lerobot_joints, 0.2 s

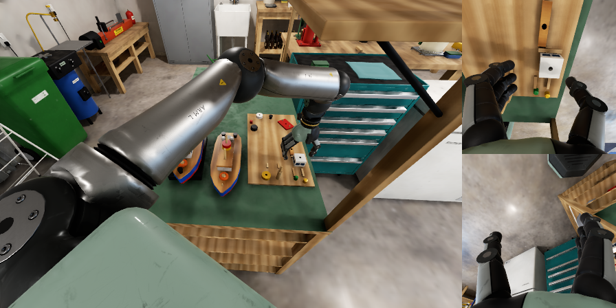R joints 1 130 10 126 -70 37 46, 379 -397 1133, 0 1 -100, 0 100 1, 126, tips 0 -75 145, 23 74 147, 0 74 147, -23 74 147. L joints 101 1 -125 51 -69 30 -99, 671 80 929, 0 -1 -100, 48 -88 0, 84, tips 0 56 145, 23 -48 147, 0 -46 147, -23 -47 147. Torso joints 741. Base. Head 33 48. Camera 121 40 1466, 56 36 -75, 54 -84 0
{"right_j1.pos": 1.0, "right_j2.pos": 130.4, "right_j3.pos": 9.6, "right_j4.pos": 126.1, "right_j5.pos": -70.0, "right_j6.pos": 37.5, "right_j7.pos": 46.2, "right_grip.pos": 100, "right_thumb_x.pos": 0.0, "right_thumb_y.pos": -75.3, "right_thumb_z.pos": 145.1, "right_index_x.pos": 23.0, "right_index_y.pos": 73.6, "right_index_z.pos": 146.7, "right_middle_x.pos": 0.0, "right_middle_y.pos": 73.6, "right_middle_z.pos": 146.7, "right_ring_x.pos": -23.0, "right_ring_y.pos": 73.6, "right_ring_z.pos": 146.7, "left_j1.pos": 100.8, "left_j2.pos": 1.4, "left_j3.pos": -124.6, "left_j4.pos": 51.0, "left_j5.pos": -68.6, "left_j6.pos": 30.0, "left_j7.pos": -99.1, "left_grip.pos": 67, "left_thumb_x.pos": 0.0, "left_thumb_y.pos": 55.7, "left_thumb_z.pos": 145.2, "left_index_x.pos": 23.0, "left_index_y.pos": -47.6, "left_index_z.pos": 146.7, "left_middle_x.pos": 0.0, "left_middle_y.pos": -46.3, "left_middle_z.pos": 147.0, "left_ring_x.pos": -23.0, "left_ring_y.pos": -46.7, "left_ring_z.pos": 146.8, "t1.pos": 741.1, "forward.pos": 0.0, "left.pos": 0.0, "turn_left.pos": 0.0, "pan.pos": 32.8, "tilt.pos": 48.2}

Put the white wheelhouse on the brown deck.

{"right_j1.pos": 1.0, "right_j2.pos": 130.4, "right_j3.pos": 9.7, "right_j4.pos": 126.2, "right_j5.pos": -70.0, "right_j6.pos": 37.5, "right_j7.pos": 46.3, "right_grip.pos": 100, "right_thumb_x.pos": 0.0, "right_thumb_y.pos": -75.3, "right_thumb_z.pos": 145.1, "right_index_x.pos": 23.0, "right_index_y.pos": 73.6, "right_index_z.pos": 146.8, "right_middle_x.pos": 0.0, "right_middle_y.pos": 73.6, "right_middle_z.pos": 146.8, "right_ring_x.pos": -23.0, "right_ring_y.pos": 73.6, "right_ring_z.pos": 146.8, "left_j1.pos": 99.2, "left_j2.pos": -3.1, "left_j3.pos": -126.8, "left_j4.pos": 44.2, "left_j5.pos": -68.2, "left_j6.pos": 32.8, "left_j7.pos": -100.2, "left_grip.pos": 54, "left_thumb_x.pos": 0.0, "left_thumb_y.pos": 47.1, "left_thumb_z.pos": 145.2, "left_index_x.pos": 23.0, "left_index_y.pos": -37.1, "left_index_z.pos": 146.7, "left_middle_x.pos": 0.0, "left_middle_y.pos": -38.6, "left_middle_z.pos": 147.0, "left_ring_x.pos": -23.0, "left_ring_y.pos": -38.9, "left_ring_z.pos": 146.8, "t1.pos": 741.1, "forward.pos": -0.2, "left.pos": 0.2, "turn_left.pos": 0.0, "pan.pos": 32.8, "tilt.pos": 48.2}
